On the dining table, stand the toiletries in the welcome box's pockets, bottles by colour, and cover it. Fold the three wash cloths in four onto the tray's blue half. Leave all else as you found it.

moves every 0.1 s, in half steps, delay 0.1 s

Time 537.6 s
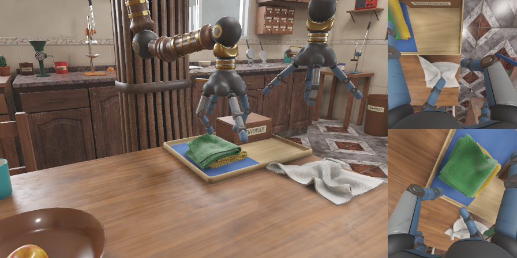C518 R524560449500600500597500526062t500459679i646500658m500541679r354500658e455498527 L600542474499600500527500596061t500541679i646500658m500460679r354500657e631431565

R480500491500502500500 L481498484 B501507504
R481500493 L482498487498502499500 B500506503
R485498495 L485498490 B500505502
R487498496 L487498494 B500504502
R488498497 L491498496 B501503502
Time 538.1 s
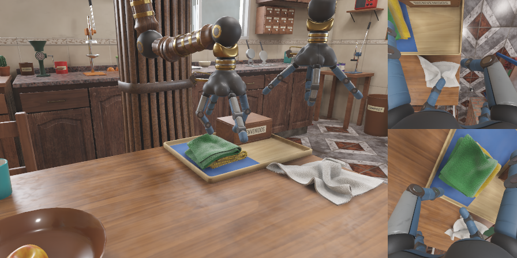C518 R524560449500600500597500526062t500459679i646500658m500541679r354500658e459498530 L600542474499600499528501596061t500541679i646500658m500460679r354500657e633432565

L493498496
R496500498
R496500498500502500500
hold
hold
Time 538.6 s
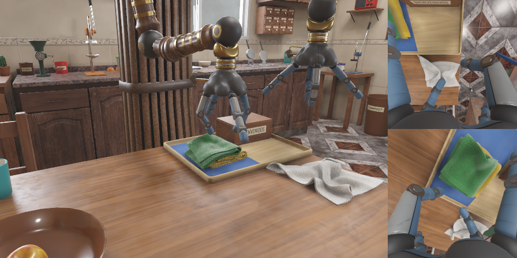C518 R524560448499600500597500526062t500459679i646500658m500541679r354500658e459498530 L600542474499600499527501596061t500541679i646500658m500460679r354500657e633433565

hold
hold
hold
Re488504483
Re478506476
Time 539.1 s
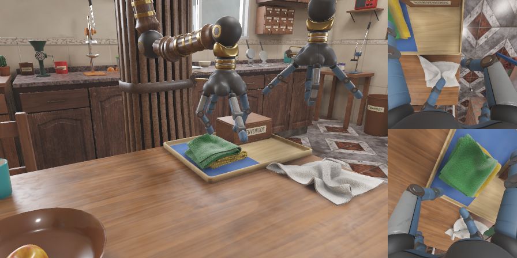C518 R524560449499600500597500525062t500459679i646500658m500541679r354500658e459498530 L600542474499600499527501596061t500541679i646500658m500460679r354500657e633433565

Re478506473
Re479506474
Re481504475
Re483504476
Re485504477
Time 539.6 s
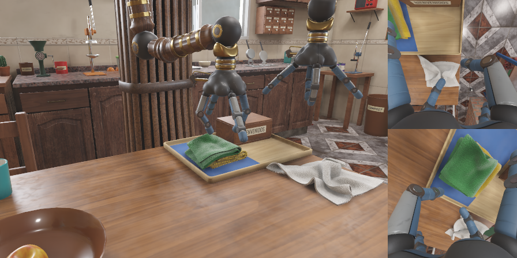C518 R524560449499600500597501525062t500459679i646500658m500541679r354500658e454499526 L600542474500600499527501596061t500541679i646500658m500460679r354500657e633433565

Re486504478
hold
Re487502480
hold
Re489502481
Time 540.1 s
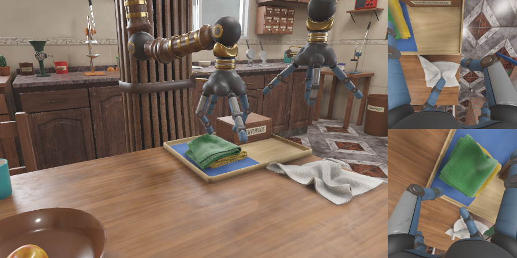C518 R524560448499600500597500525062t500459679i646500658m500541679r354500658e451500522 L600542474499600499527501596061t500541679i646500658m500460679r354500657e633433565

hold
Re493502483
hold
Re493500483
hold
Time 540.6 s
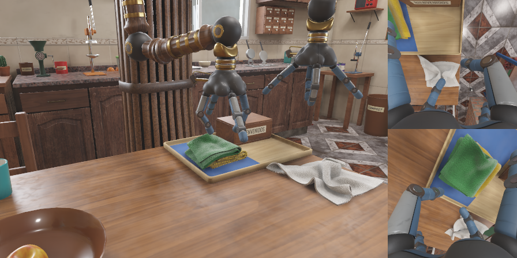C518 R524560449499600500597500525062t500459679i646500658m500541679r354500658e449500520 L600542474499600499527501596061t500541679i646500658m500460679r354500657e633433565

hold
R494502499496500498500 L498502499500502500500t500499500m500501500
R492504498493500496500e491500509 L500506496500504500500
R496508496488500496500 L502512492500506500500
R501510494484500496500 L502518487500508500500
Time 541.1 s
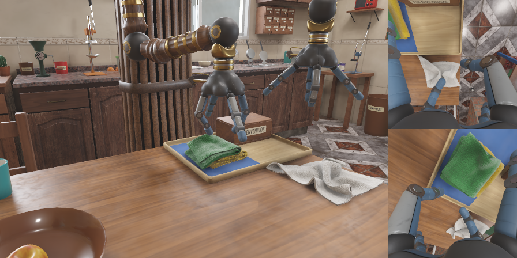C518 R523561448501600496597500525062t500459679i646500658m500541679r354500658e447500521 L600543473499600499529501596060t500540679i646500658m500460679r354500657e633433564

R502510492480500495500 L503524486500510500500
R504510493479500494500 L506526483501512498500
R502512496479500494500 L507528481499514497500
R502512496480500495500 L505528480498514499500
R501510498485500495500 L504528482500512500500
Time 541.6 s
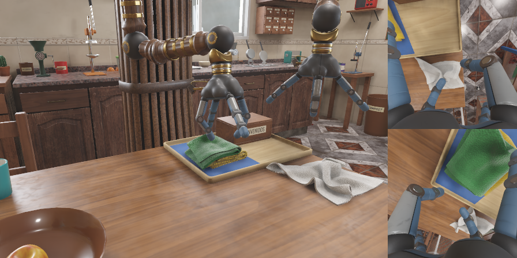C518 R525564445505598479597500526062t500459679i646500658m500541679r354500658e444499530 L602551468500600500540500592059t500540679i646500658m500460679r354500657e630436559

R497510501488500496500 L504528482500512500500
R494514504492500498500 L505528480498514499500e485508472
R492516503495500497500 L507528481499514497500e486506471
R490516502 L505528480499512497500e482512473
R490516502 L504528482500512500500e479514474
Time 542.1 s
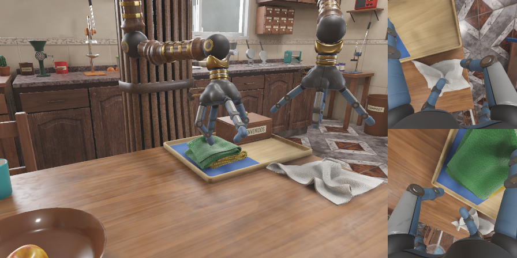C518 R524568445508595471597500526062t500459679i646500658m500541679r354500658e442499536 L604559463500600500551500586059t500540679i646500658m500460679r354500657e626438552

R488514501 L505528480500514500500
R488514501 L507528481498514499500
R488512501e494502495 L504528482498512499500
R487508500e491502491 L506528483499512497500
R487504498e494502495 L504530482499514497500
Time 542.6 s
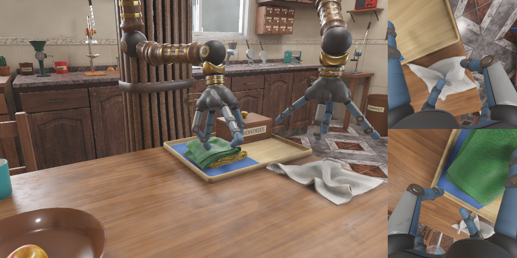C518 R521572445508595471597500525062t500459679i646500658m500541679r354500658e440498537 L606569457500600500563500578059t500540679i646500658m500460679r354500657e619443544

R487502498 L504528482500514500500
R491498500 L505530485500512500500
R496494500e495502488 L504530487498512499500
R499486497502500501500e495504479 L503528490498510499500
R500476496504500502500e502504474 L502522492
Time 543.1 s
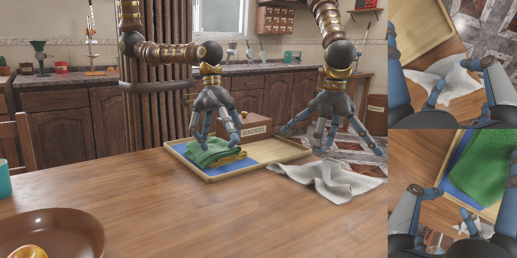C518 R520572444508595471597500525062t500459679i646500658m500541679r354500658e438498537 L608577453499600500571500570059t500540679i646500658m500460679r354500657e613447539

R506472492510500503500 L500518496
R513472487515500505500 L498518499
R524474483520500505500 L500518500
R530476479522500504500 L500518500
R529480478522504504500 L498518499
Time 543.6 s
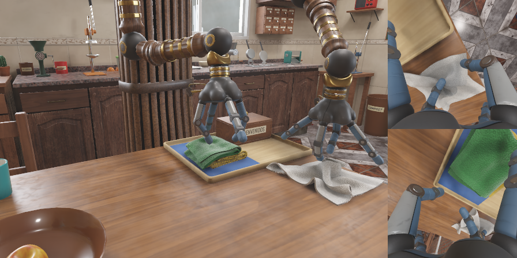C518 R524565441505598483597500525062t500459679i646500658m500541679r354500658e442500526 L609582451500600500572500570059t500540679i646500658m500460679r354500657e608450536

R525486481521510506500 L499518502
R517494484518512504500 L499516502
R508498488513512502500 L499512502
R503500495508508502500 L496508503
R501498498504504500500 L496504503
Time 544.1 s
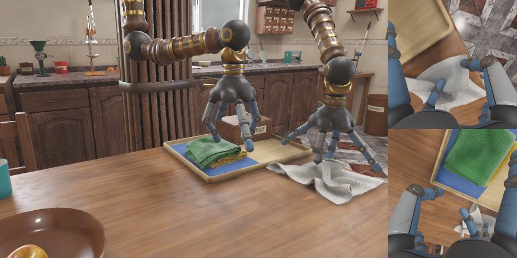C518 R529563437500600499599500516062t500459679i646500658m500541679r354500658e450500508 L609587451500600500572500570059t500540679i646500658m500460679r354500657e604454535

R500498500
L499500502
hold
hold
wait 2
L501496503
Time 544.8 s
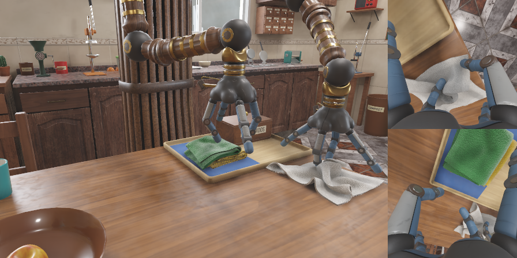C518 R529563437500600500599500515062t500459679i646500658m500541679r354500658e451500506 L608588451500600500572500570059t500540679i646500658m500460679r354500657e603454534

hold
L500496504
hold
L499498502
hold
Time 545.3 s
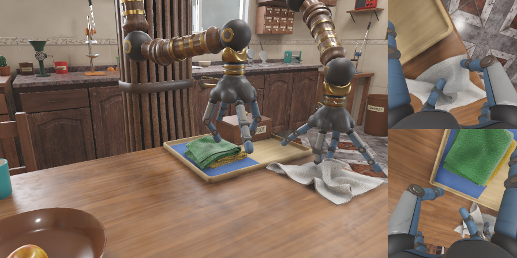C518 R529563437500600500599500515062t500459679i646500658m500541679r354500658e451500506 L609588451500600500572500570059t500540679i646500658m500460679r354500657e604454535

hold
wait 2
L495500506
L492502507
L493508505
L496512503
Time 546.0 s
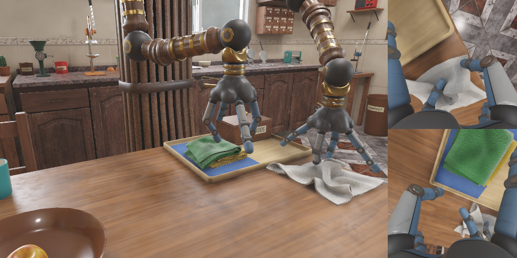C518 R529563437500600500599500515062t500459679i646500658m500541679r354500658e451500506 L608589452500600500572500570059t500540679i646500658m500460679r354500657e604454535

L497510501
L497504501
R500500500 L499502502m500499501
L499502502
hold
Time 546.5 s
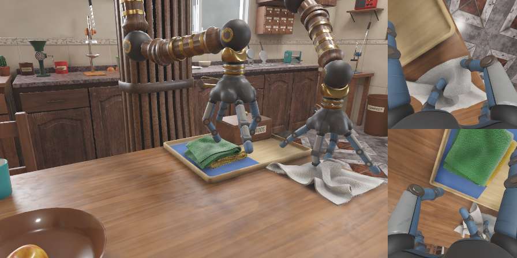C518 R529563437500600500599500515062t500459679i646500658m500541679r354500658e451500506 L608590452500600500572500570059t500540679i646500658m500461678r354500657e602455534

hold
Lt500501501
Lm499498501
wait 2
Lt500500501m499499500
Lt500497499i499500501m500504499r501500501
Lt500493498i493500506m500509497r505500504
L496500503t500493497m500511496r509500508
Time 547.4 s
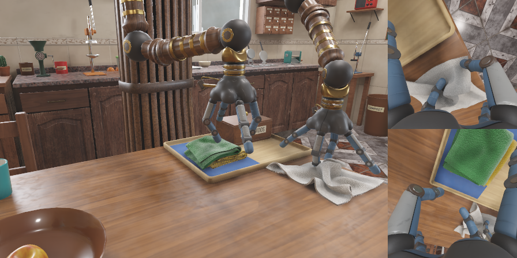C518 R529563437500600500599500515062t500459679i646500658m500541679r354500658e451500506 L608590452500600500572500570056t500538679i645500658m500462678r354500658e603455534

L496500503t500494498i492500506m500508497
Li492500506m500505499r508500506
L499500502t500498500i492500506r508500506
Lt500498500i492500505m500502500r508500506
L497500501t500498500i492500505m500502500r508500505
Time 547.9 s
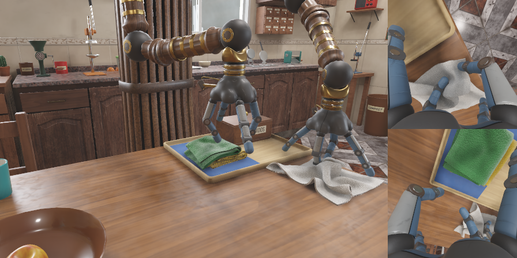C518 R529563437500600500599500515062t500459679i646500658m500541679r354500658e451500506 L608590452500600500572500570038t500530676i632500668m500472675r367500669e602456534

L497502501i492500505r505500503
Lt500501501i492500505m500499501r501500500
L498502504i494500503m500497502r501500500
Lt500503502i501500499m500496502r499500499
Li507500496r498500498
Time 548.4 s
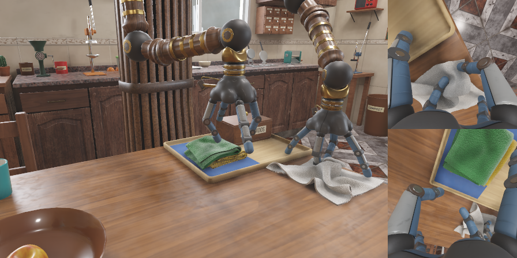C518 R529563437500600500599500515062t500459679i646500658m500541679r354500658e451500506 L608590452500600500572500570036t500528676i622500674m500473676r373500671e602456534

L497504501t500502502i510500494m500498501r494500496
Lt500499500i504500497m500503499r498500499
Lt500498500i496500502m500504499r505500503
Li492500505r508500505
L496502503i493500504m500503499r508500505
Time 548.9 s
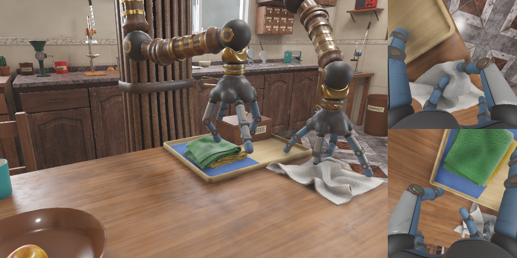C518 R529563437500600500599500515062t500459679i646500658m500541679r354500658e451500506 L608591452500600500572500570033t500527676i627500671m500474675r372500671e602456534

Lt500499500i492500504r507500504
Li493500503m500502500r506500503
L496504503i494500503r504500502
Lr503500501
L496502503t500499501m500502500r504500501
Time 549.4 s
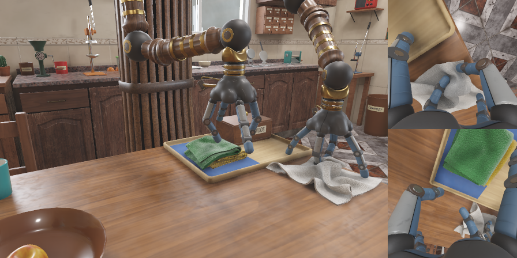C518 R529563437500600500599500515062t500459679i646500658m500541679r354500658e451500506 L608591452500600500572500570028t500525675i620500675m500477675r380500675e602456534

hold
Lr504500502
L499504502t500499500m500502499
Lt500499500
Lt500499500
Li496500502
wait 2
Lt500498500i497500501m500504499r501500500
Lt500496498m500507497
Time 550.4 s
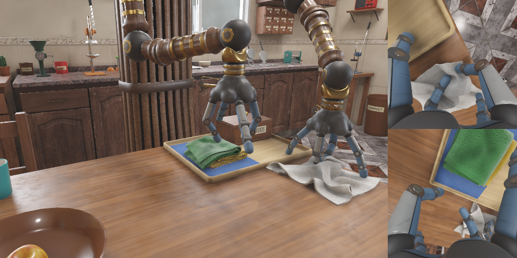C518 R529563437500600500599500515062t500459679i646500658m500541679r354500658e451500506 L608590452500600500572500570023t500522675i619500675m500479674r383500676e602456534

L496502503t500495498m500508497
L496502503t500496498i496500502m500507497r502500501
hold
L498504504t500498500
Lt500498500
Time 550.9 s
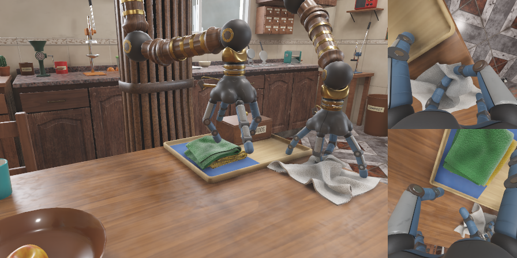C518 R529563437500600500599500515062t500459679i646500658m500541679r354500658e451500506 L608591452500600500572500570009t500517673i619500675m500488671r382500676e602456534

Lm500502500
Lt500498500
Lm500503500
Lt500497499
Lt500497499m500504499
hold
Lt500497499
Lt500496499m500504498
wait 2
R502500501500502500500t500501499m500498499 L499500502t500496498m500505497
R506500501t500501500m500499500 L499498502
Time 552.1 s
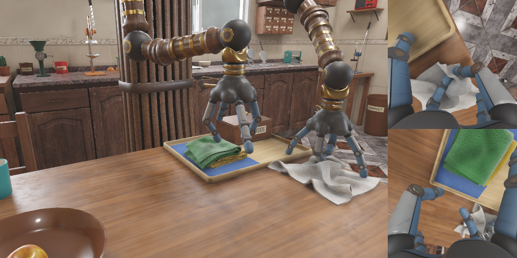C518 R529563437500600500599500515062t500459679i646500658m500541679r354500658e451500506 L608591452500600500572500570004t500514674i619500675m500489673r382500676e602456534

R510500503500504500500 L501492503
R513500504500506500500 L501486503
R516500504500508500500 L503482504
R518500504500508500500 L504478504
R521502503500508500500 L505478503
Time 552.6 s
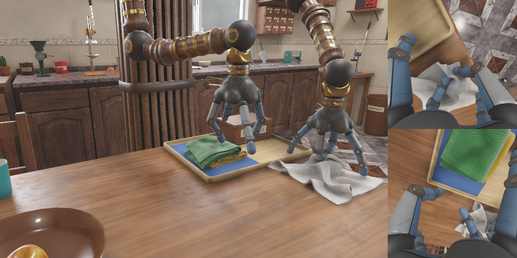C518 R532564437500600500599500510060t500460679i646500658m500540679r354500658e452500504 L609588452500600500572500570004t500514674i616500677m500489673r384500677e604455536

R522502504500510500500 L507478504
R522502504500510500500 L510478503
R521500503499508497500 L513478502500498500500
R521500503499508497500 L514476503500496500500
R520502505500508500500 L516474504497494501500
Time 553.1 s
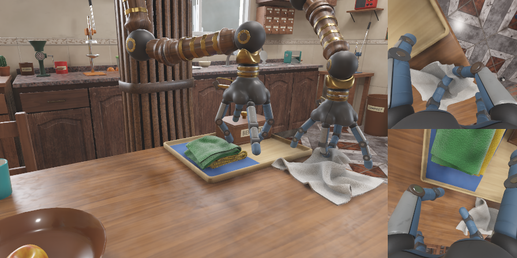C518 R539564438500600500600500502060t500460679i646500658m500540679r354500658e455499500 L611583452500600500571500570004t500514674i616500677m500489673r384500677e609452538

R521502503500508500500 L518476504497494501500
R521500503500508500500 L518480504499496502500
R521500503500508500500 L519480503499496502500m499506497e510488498
R521502503501508498500 L520478501499494502500
R521502503501510498500 L521478502499494502500
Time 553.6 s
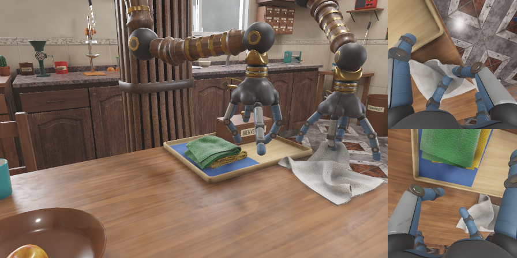C518 R545565439499600500600501493060t500460679i646500658m500540679r354500658e458498496 L617577453499600498568502573004t500514674i616500677m501489673r384500677e613449541

R521500503500510500500 L520480505499494502500
R521500503498508499500 L521478503497496501500
R519502503499508497500 L521478502497496501500
R517500502501508498500 L519480503498496499500
R514500503500506500500 L514484503500496500500
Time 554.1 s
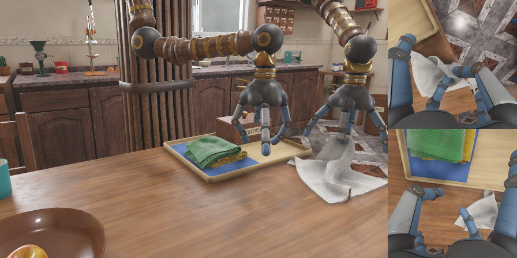C518 R551566439500600500599500485060t500460679i646500658m500540679r354500658e461497493 L623572453498600497564504577004t500514674i616500677m501490673r384500677e617446544

R510500503500504500500 L508488502500496500500
R505500503 L505492503
hold
hold
hold
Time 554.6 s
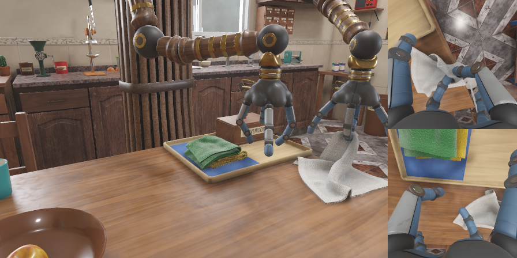C518 R554566439500600500598500481060t500460679i646500658m500540679r354500658e463496491 L626569453498600496562504578004t500514674i616500677m501490673r384500677e619445546

hold
L497498501
hold
L496498500
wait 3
R502502501
R509506500
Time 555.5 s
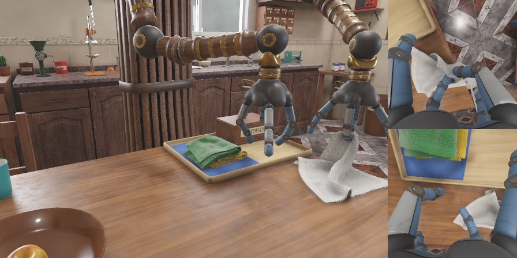C518 R554566439500600500598500481060t500460679i646500658m500540679r354500658e463496491 L626569453498600496562504578004t500514674i616500677m501490673r384500677e619445545

R517508502502500501500
R523512503
R530518503503502499500
R534520503504502500500
R534520503
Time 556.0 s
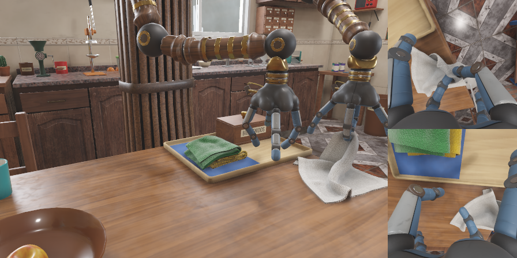C518 R561570440499600502598501480060t500460679i646500658m500540679r354500658e469493485 L626569453498600496562504578004t500514674i616500677m501490673r384500677e619445545

R536518504503498499500
R536518504503500499500
R534520503504500500500
R532524503
R528526503503500499500
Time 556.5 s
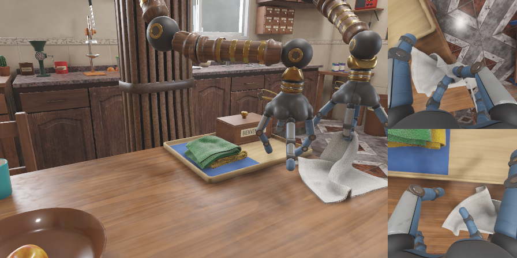C518 R571576441498600505598503481060t500460679i646500658m500540679r354500658e477489480 L626569453498600496562504578004t500514674i616500677m501490673r384500677e619445546

R521526503
R513522502
R508522502
R504522502
R502520501
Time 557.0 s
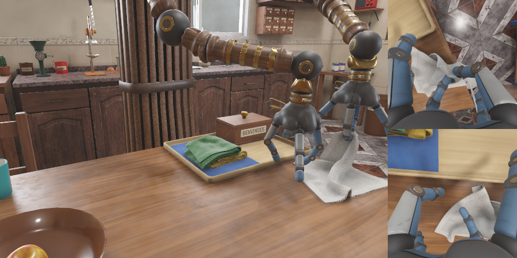C518 R576583441498600506598503481060t500460679i646500658m500540679r354500658e485485477 L626569453498600496562504578004t500514674i616500677m501490673r384500677e619445546

R500516500
R497512501
R497508501
R497508501
R497508501
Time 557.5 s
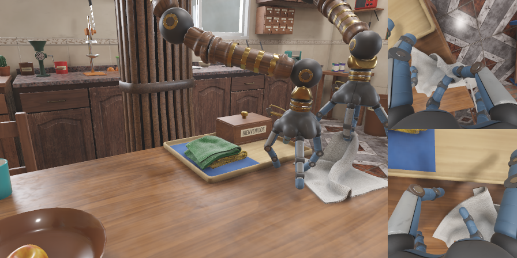C518 R577588441498600506598503481060t500460679i646500658m500540679r354500658e487484476 L626569453498600496562504578004t500514674i616500677m501490673r384500677e619445546

R497504501
R497502501
R496500498
R495498493
R491500487
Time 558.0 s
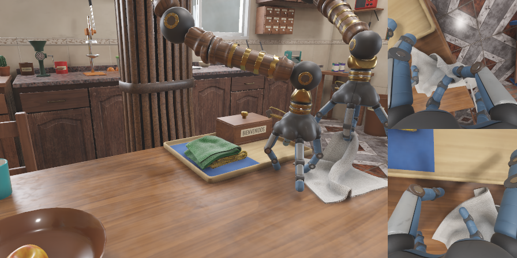C518 R577590441498600506598503481060t500460679i646500658m501539679r354500658e488484476 L626569453498600496562504578004t500514674i616500677m501490673r384500677e619445546

R491500482
R491498478m499501500
R489498472m498501500
R489498472
R489498472m498501500
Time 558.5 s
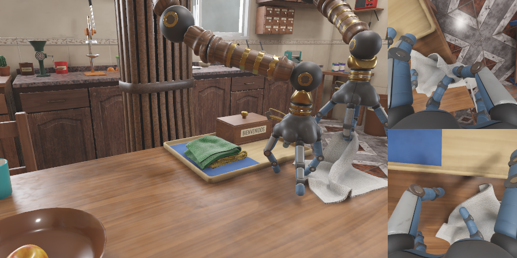C518 R575590435499600506598503481060t500460679i646500658m501539679r354500658e488483474 L626569453498600496562504578004t500514674i616500677m501490673r384500677e619445546

R487498471
R487498471
R487498471
R487498471
R489498472
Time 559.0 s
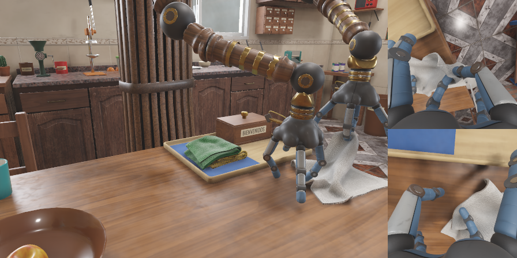C518 R573590427499600507598503481060t500460679i646500658m500540678r354500658e488481470 L626569453498600496562504578004t500514674i616500677m501490673r384500677e619445546

R489498472m499501501
R488498474
R488498474
R489498477
R491498482
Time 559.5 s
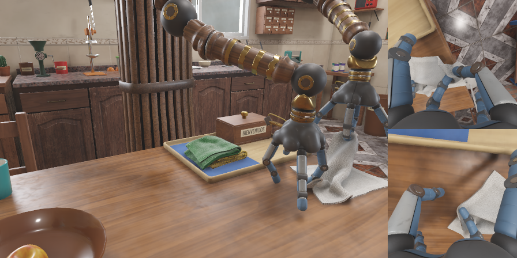C518 R571590420499600506598503481061t500460679i646500658m500541679r354500658e489478467 L626569453498600496562504578004t500514674i616500677m501489673r384500677e619445546

R492500489
R494500495m498499500
R495498497
Rm497498500
Rm496498499
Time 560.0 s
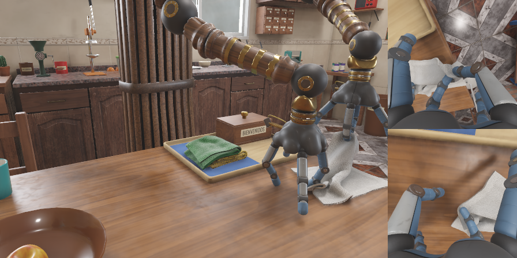C518 R570590416499600506598502481062t500460679i646500658m502541679r354500658e490477465 L626569453498600496562504578005t500514675i616500677m501489673r384500677e619445546

Rm496497499
hold
Rm496497499
hold
R496496503 L499498502499500502500
R496492503
R496486503 L498500504500502504500
R496480504m500499500 L496502503501504507500
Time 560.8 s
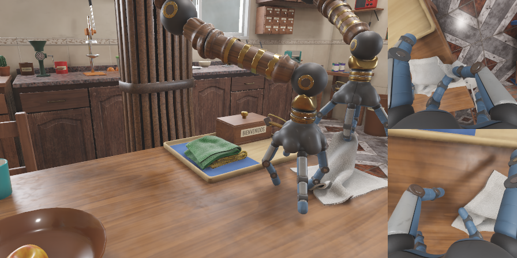C518 R570589416499600506598503481059t500460679i646500658m497539678r354500658e489478465 L626569453496600496562505578004t500514674i616500677m501490673r384500677e619445546

R495476506m502501500 L497504501500504509500
R496472509m503501501 L499504502499506511500t500496498
R506472514500504500500 L498504504498506513500
R516478526499510502500 L499504502498506513500
R524486532497516501500 L499506502501506512500t500496498
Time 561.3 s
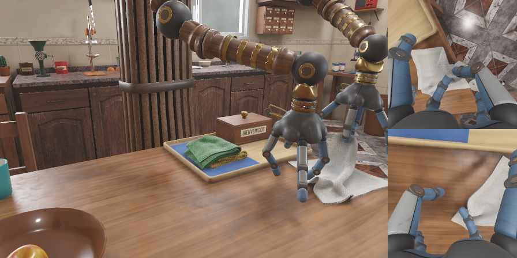C518 R570582419499600506598503478060t500460679i646500658m500539679r354500658e486480467 L626571453486599496565512575004t500513674i616500677m501489673r384500677e616448545

R528492534496520500500 L501506503501506512500
R531496533496520498500 L498504504499506511500
R532496534498520499500 L497504505500504509500
R533496537497520501500 L496502503499502506500t500496498
R531498536496520500500 L497500501500502504500
